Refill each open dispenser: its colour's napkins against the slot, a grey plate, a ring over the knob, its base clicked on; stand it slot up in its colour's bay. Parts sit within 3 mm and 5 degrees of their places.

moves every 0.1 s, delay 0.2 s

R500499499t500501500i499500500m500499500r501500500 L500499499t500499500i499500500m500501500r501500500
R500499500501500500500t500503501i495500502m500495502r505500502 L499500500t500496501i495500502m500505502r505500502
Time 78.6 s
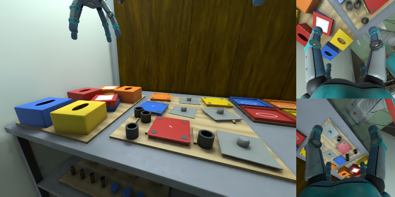C518 R537477285499600500403499525126t500427623i572500623m500572623r428500623e605437259 L461483342499600500597501475126t500573623i573500623m500427623r427500623e403441301 E514518

R500498503502501500500t500513504i481500505m500481505r519500505 L499502502500499500500t500487504i481500505m500519505r519500505
R501498510505503501500t500504501i493500502m500493502r507500502 L497510509500497500500t500496501i493500502m500507502r507500502
R502498518508505502500t500512502i482500503m500482503r518500503 L494520517500496500500t500488502i482500503m500518503r518500503
R503497525511506503500t500499499i502500499m500502499r498500499 L491528523500495500500t500501499i502500499m500498499r498500499
R503496529514507504500t500508501i489500501m500489501r511500501 L490534528501493500500t500493501i489500501m500511501r511500501
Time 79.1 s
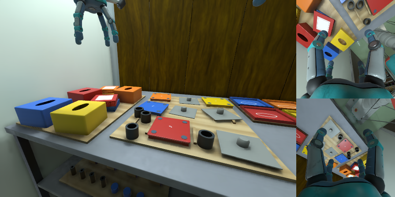C518 R538477288498600506404497528112t500435626i561500627m500561627r439500627e605437258 L460486345499600499598501478112t500565626i561500627m500439627r439500627e403442302 E514518

R503494530515508505500t500491497i514500496m500514496r486500496 L489536529501492499500t500509497i513500496m500487496r487500496
R503493531515508506500 L489536530500492499500
R503493531515507506500i514500496m500514496r486500496 L489536530500492500500
R504492530516507506500e506501496 L489537529501493500500
R504490529516507507500e507501495 L490538528501493500500
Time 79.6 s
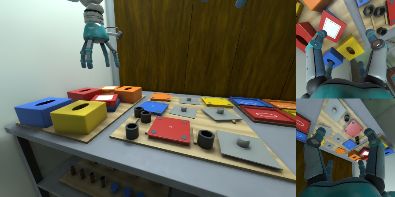C518 R539474306492595531410479538120t500432624i566500625m500566625r434500625e607438257 L455506361500600499600500491120t500568624i566500625m500434625r434500625e405452307 E514518

R503488528516506507500 L490539525501494500500
R504488528516505507500 L492539521501495500500
R504487528516505507500 L494538516501496500500
R504485526516504507500 L497528509500497500500
R504484525516504508500 L498514504
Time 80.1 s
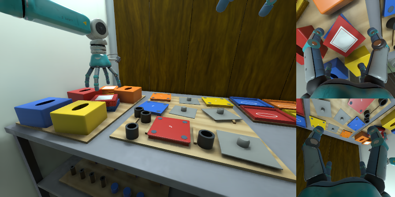C518 R541469323485579559419456539126t500430623i570500623m500570623r430500623e611440256 L450528375500600500600500503126t500570623i569500623m500431623r431500623e413465312 E514518

R505483523517503508500 L500504501
R505481522517502508500
R504481520517501507500
R504480519517501507500
R504479516517500507500e507509498
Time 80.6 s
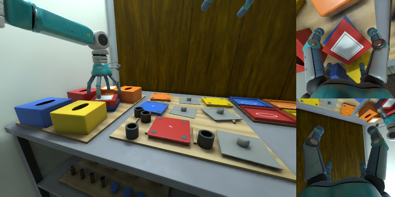C518 R544459337479555581429435526126t500430623i570500623m500570623r430500623e614444255 L449535377500600500600500505126t500570623i569500623m500431623r431500623e416470313 E514518

R504479514517499507500e507509498
R503479511517498506500
R503478509517497505500
R503478506517496505500
R502479503518496504500
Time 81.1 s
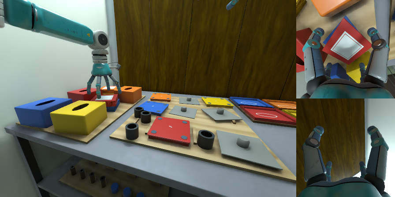C518 R546448346473524593438422502126t500430623i570500623m500570623r430500623e618449255 L449535377500600500600500505126t500570623i569500623m500431623r431500623e416470313 E514518

R500480500517495503500
R499481498517494502500
R499482496517493501500
R498484493516492500500
R496485490516491500500
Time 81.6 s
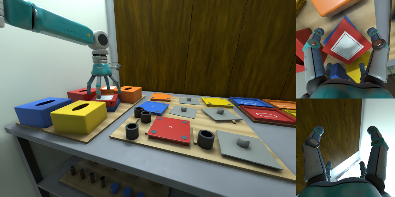C518 R546437347463492593444422471126t500430623i570500623m500570623r430500623e621459255 L449535377500600500600500505126t500570623i569500623m500431623r431500623e416470313 E514518

R495488487515490498500
R494492486515490496500
R493495484515490495500
R492499482513489494500
R492502480512488493500
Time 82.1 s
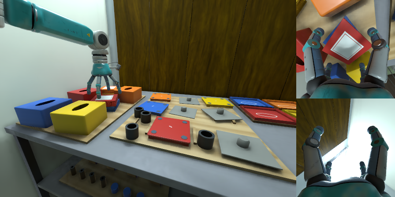C518 R544431341447468579449437441126t500430623i570500623m500570623r430500623e624471254 L449535377500600500600500505126t500570623i569500623m500431623r431500623e415470313 E514518

R492505480512488492500
R491510480511489490500
R491514479510489489500 L499499499
R491518479508488488500
R492521480507488487500
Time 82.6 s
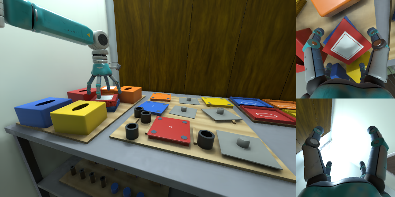C518 R538436329425464555457463417126t500430623i570500623m500570623r430500623e626480251 L449535377500600500600500505126t500570623i569500623m500431623r431500623e415470313 E514518

R494524480506489486500
R496527481505490485500
R497530482504490484500
R498530483502491484500
R500530485501492485500
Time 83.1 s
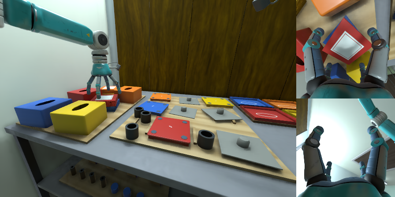C518 R535449319409479536467481407126t500430623i570500623m500570623r430500623e629479247 L449535377500600500600500505126t500570623i569500623m500431623r431500623e415470313 E514518

R501524488501494488500
R501515493501496492500
R500506496500498496500
hold
hold
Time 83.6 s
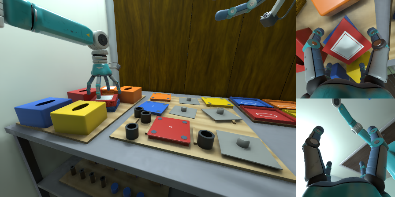C518 R535463313403499525475489404126t500430623i570500623m500570623r430500623e632475244 L449535377500600500600500505126t500570623i569500623m500431623r431500623e415470313 E514518

R500498499
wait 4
R500498498 L500497498
R499497498
hold
hold
hold
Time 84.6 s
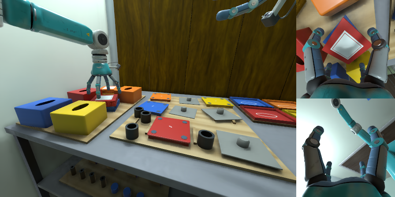C518 R535462313403500525475489404126t500430623i570500623m500570623r430500623e632474243 L449535376500600500600500505126t500570623i569500623m500431623r431500623e415470313 E514518

L500500499
L500503498
L500507498
L500510498
L501511499
L500510499
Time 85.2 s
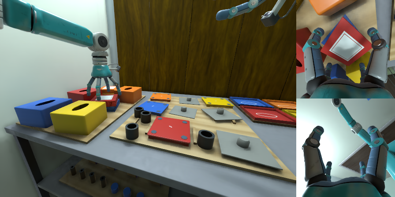C518 R535462313403500525475489404126t500430623i570500623m500570623r430500623e632474244 L449537376500600500600500505126t500570623i569500623m500431623r431500623e415471313 E514518

L500507499
L500503499
hold
hold
Lt500495500i496500500m500504500r504500500
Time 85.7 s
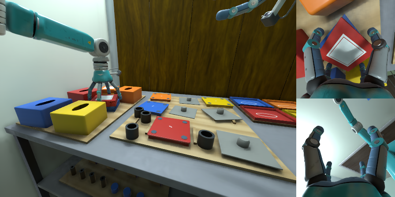C518 R535462313403500525475489404126t500430623i570500623m500570623r430500623e632474244 L449542376500600500600500505126t500570623i569500623m500431623r431500623e415473313 E514518

Lt500486500i488500500m500512500r512500500
hold
Lt500491500i490500500m500510500r510500500
Lt500502501i497500501m500503501r503500501
Lt500497502i491500502m500510502r510500502
Lt500491502i484500502m500517502r517500502
Li483500501
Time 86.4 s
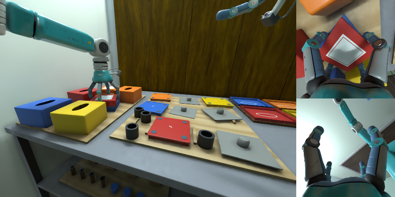C518 R535462313403500525475489404126t500430623i570500623m500570623r430500623e632474244 L449542376500600500600500505105t500559623i559500623m500441623r441500623e415473313 E514518

Lm500516501
Li485500501
Lm500516501
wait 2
L500494499
L500487498
L504474496499501497500
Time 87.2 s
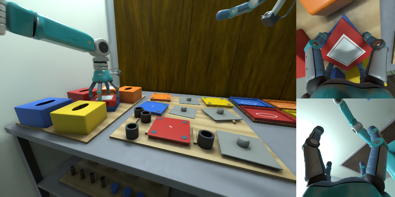C518 R535462313403500525475489404126t500430623i570500623m500570623r430500623e632474244 L449542376500600500600500505102t500558624i556500624m500442624r443500624e415473313 E514518

L509463491499502494500
L516460484498503490500
L522463479496504486500e486483494
L526468477496504483500
L527471476496504482500
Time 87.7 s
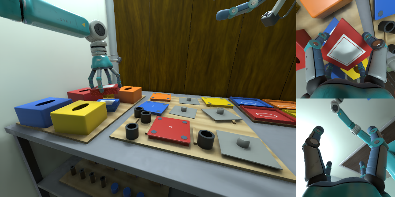C518 R535462313403500525475489404126t500430623i570500623m500570623r430500623e632474244 L455526371511599497599489502102t500558624i556500624m500443624r444500624e411467312 E514518

L527472475496505481500
L527472475497505481500
L527472476497504482500
L527472476497504482500
L527473475498504481500
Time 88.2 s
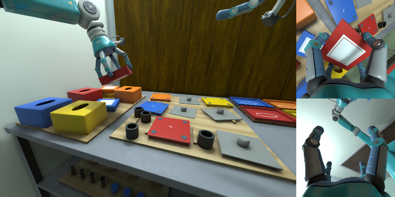C518 R535462313403500525475489404126t500430623i570500623m500570623r430500623e632474244 L471510358544589489589456495101t500558624i556500625m500443624r444500625e402463308 E514518

L526473475498504481500
L527472476498503481500
L528472476498503481500
L527473475499503482500
L527473475499503482500
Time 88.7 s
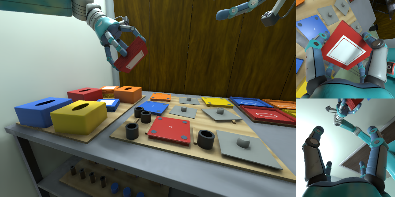C518 R535462313403500525475489404126t500430623i570500623m500570623r430500623e632474244 L489494343573565481565425492100t500557625i555500625m500443624r444500625e396466306 E514518

L528472475499503481500e499507500
L528473476499502481500
L528473476500502481500
L528473475500502481500
L527474475499501481500
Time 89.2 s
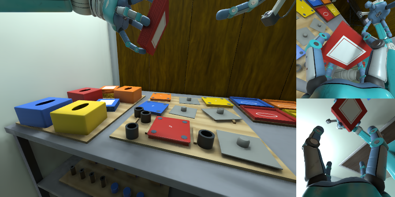C518 R535462313403500525475489404126t500430623i570500623m500570623r430500623e632474244 L503480332589539477538408491100t500557625i555500625m500444624r445500625e395469306 E514518

L527474475499501481500
L526476478500501482500
L523479481500500485500
L515485486500500490500
L507491492500500494500
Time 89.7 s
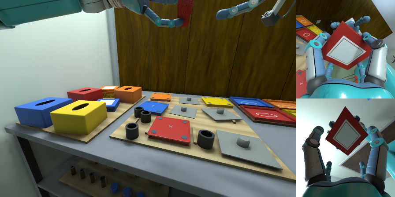C518 R535462313403500525475489404126t500430623i570500623m500570623r430500623e632474244 L518466319597507475504401491100t500557625i555500625m500444624r445500625e400479309 E514518

L502496497
hold
hold
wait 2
E493492
E476470
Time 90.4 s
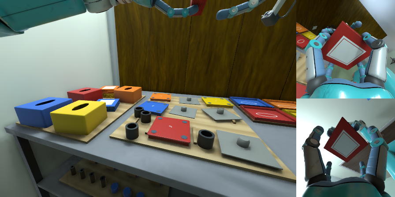C518 R535462313403500525475489404126t500430623i570500623m500570623r430500623e632474244 L521463317597499475497400491099t500557625i555500625m500444625r445500625e403483310 E514518

E455445
E445432
E452441
hold
hold
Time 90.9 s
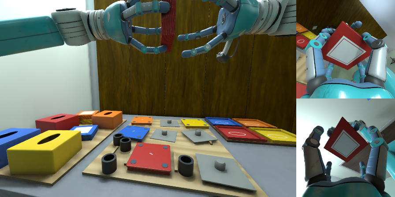C505 R519467318400500508492489401126t500430623i570500623m500570623r430500623e627479267 L505468319600499493498400491099t500557625i555500625m500444625r445500625e390488292 E504505

hold
hold
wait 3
R499498499
R496497499
R490497498500499499500
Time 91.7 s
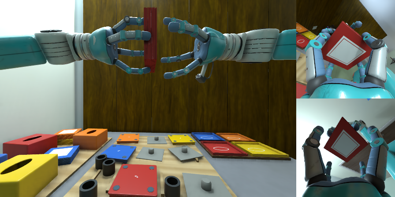C500 R513469320400500501499489401126t500430623i570500623m500570623r430500623e624481277 L498470320600499500499400491099t500557625i555500625m500444625r445500625e386490284 E500500

R486497498 Li488499500
R485497498
R487497498500499500500 Li488499500r512499500
R491498499 Lr512499500
R495499499 Lr512499500
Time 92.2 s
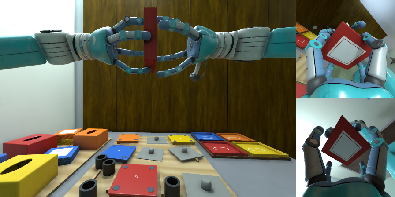C500 R507469319400501500500489401126t500430623i570500623m500570623r430500623e620480280 L498470320600499500499400491099t500557625i554500625m500444625r445500625e386490284 E500500

Lr512499500
Lr512499500
Rt500506500i496500500m500496500r504500500 Li489499500
Rt500513500i488500500m500488500r512500500 Li489499500
Rt500513500i488500500m500488500r512500500 Lm500515501
Rt500509500i489500500m500489500r511500500 Lr512499501
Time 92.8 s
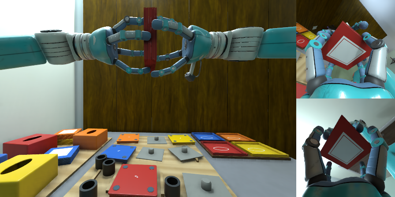C500 R505469319400501499501489401125t500431623i569500623m500569623r431500623e618480281 L498470320600499500499400491099t500557625i554500625m500444624r445500624e386490284 E500500

Rt500497501i498500501m500498501r502500501 Lr512499501
Rt500501501i493500501m500493501r507500501 Lr512499501
Rt500507501i486500501m500486501r514500501 Lr512499500
Rt500512500i482500500m500482500r518500500 Lr512499500
Li488499500r512499500
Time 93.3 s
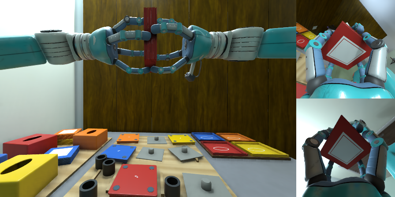C500 R505469319400501499501489401101t500442624i556500624m500556624r444500624e618480281 L498470320600499500499400491099t500556625i555500624m500444625r445500625e386490284 E500500

Lr512499500
Lr512499500
Lr512499500
hold
Lm500513500
hold
Rt500506500i488500500m500488500r512500500 Lt500496501i491500501m500510501r508500501
Rt500505500i490500500m500489500r511500500 Lt500499500i497500500m500503500r503500500
Rt500504500i491500500m500491500r509500500 Lt500501500i501500500m500499500r499500500
Rt500503500i492500500m500492500r508500500 Lt500502500i502500500m500498500r498500500
Rt500503501i493500501r507500501 Lt500504500i503500500m500497501r497500500
Lt500505500i504500500m500496501r496500500
Rm500492501 Lt500511499i512500500m500489500r489500500
Rt500508500i487501500m500487500r513501500 Li510500499m500491499r490500499
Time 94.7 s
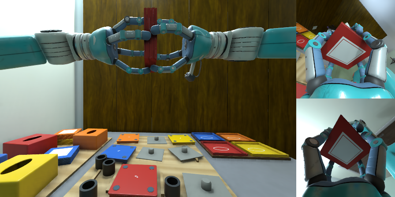C500 R505469319400501499501489401098t500443624i554500624m500555624r445500624e618480281 L498470320600499500499400491103t500559625i557500624m500442625r443500625e386490284 E500500

Rt500509500i485501500m500485500r515501500 Li508500499m500494498r492500499
Rm500484500r516501500 Lt500502499m500498498
Lr498500499
Rt500509501i485501500r515501500 Lm500498499
Ri485501500r515501500
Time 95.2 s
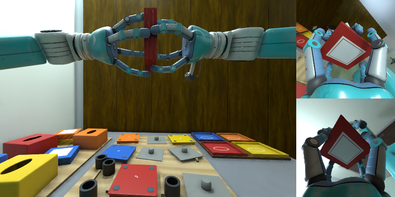C500 R505469319400501499501489401098t500443624i554500624m500555624r445500624e618480281 L498470320600499500499400491122t500568624i568500624m500433624r432500624e386490284 E500500

Ri485501500r515501500 L498499499
L494499498
L488498498
L484498499
L486499499
L492499499
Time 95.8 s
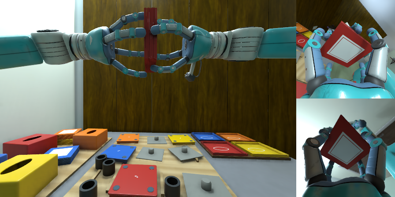C500 R505469319400501499501489401098t500444624i554500624m500555624r446500624e618480281 L496470320600499500499400491123t500568623i568500624m500432623r432500623e384490283 E500500

L497499499
hold
hold
B501500499
B510500492
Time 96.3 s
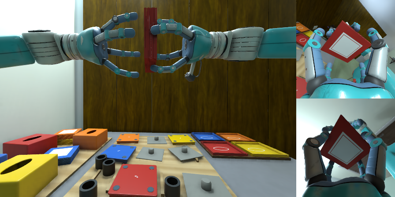C500 R505469319400501499501489401098t500444624i554500624m500555624r446500624e618480281 L492470320600499500499400491123t500568623i568500624m500432623r432500623e381491281 E500500

B524500480
B534499470
B533499468
B524499478
R500496494500500500500
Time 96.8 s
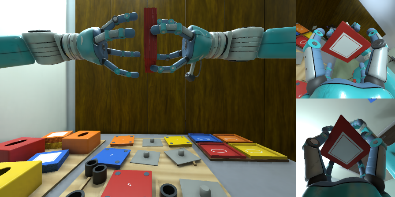C500 R505469319400501499501489401098t500444624i554500624m500555624r446500624e618480281 L492470320600499500499400491123t500568623i568500624m500432623r432500623e381491281 E500500

hold
Ri485501500m500484500r515501500
R501499501i485501500r515501500
Ri485501500r515501500
Ri485501500r515501500
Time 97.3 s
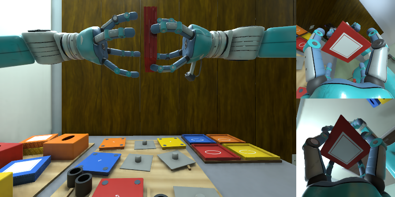C500 R505468319400501499501489401097t500444624i554500624m500555624r446500624e619479281 L492470320600499500499400490123t500568623i568500624m500432623r432500623e382491281 E500500

Ri485501500r515501500
Ri485501500r515501500 L500498498
Ri485501500r515501500
Ri485502500r515502500
Ri485502500r515502500 L499499499t500504500i505500500m500496500r496500500 B500500500
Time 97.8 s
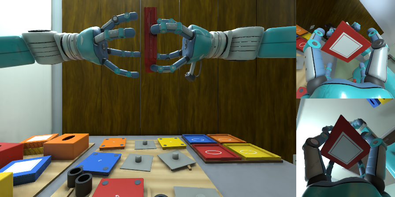C500 R505468319400501499501488401097t500444624i554500624m500555624r446500624e618479281 L492470320600499500499400491123t500568623i568500624m500432623r432500623e381491281 E500500

Ri485502500r515502500 L496500499500500502500
Ri485502500r515502500 L488504501500500504500
Ri485502500r515502500 L476509504500500508500m500499500
Ri485502500r515502500 L465514506500500512500
Ri485502500r515502500 L458516507500500515500i499500500
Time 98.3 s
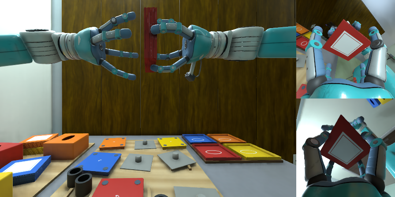C500 R505468319400501499501488401097t500444624i554500624m500555624r446500624e618479281 L489471320600502500502400491126t500572623i573500623m500428623r428500623e380490280 E500500

Ri485502500r515502500 L455518508500500517500
Ri485502500r515502500 L454519509500500517500
Ri485502500r515502500 L454519509500500517500
Ri485502500r515502500 L454519509500500517500
Ri485502500r515502500e500499500 L454519508500500517500e493486490
